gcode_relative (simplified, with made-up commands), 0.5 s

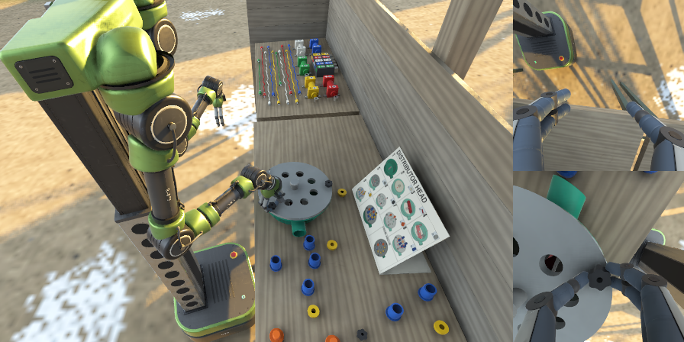R 368 -64 940, 1 0 -100, -95 -31 -1, 23, tips 0 -20 144, 12 18 145, -12 20 146. L 264 490 1037, 0 0 -100, 22 98 0, 79, tips 0 49 145, 12 -47 147, -12 -48 147. Base. Camera 181 -748 1888, 13 68 -72, 96 -26 -7

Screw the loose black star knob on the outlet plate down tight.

T1 G91 G1 X0.4 Y0.8 Z-0.6 A0.4 B0.4 C-13.3 S6.6
T1 M100 (thumb) 0.0 6.8 -4.6
T1 M100 (index) 0.0 -6.8 -3.9
T1 M100 (middle) 0.0 -7.8 -4.3
T2 G91 G1 X0.4 Y-0.2 Z0.0 A0.0 B0.0 C0.0 S79.8
